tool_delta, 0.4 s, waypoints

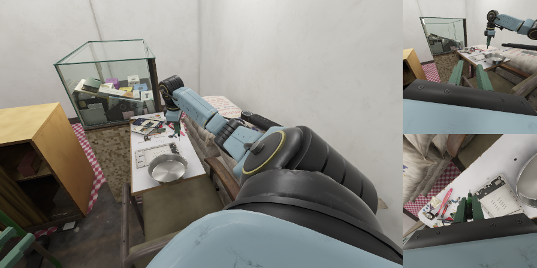R -105 422 650, 1 98 18, -12 18 -98, 12. L -363 363 165, 18 0 98, 95 26 -18, 30. Camera 1236, 0 57 82, 100 0 0

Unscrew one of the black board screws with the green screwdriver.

R498512503519498471488 L500500500500500500500
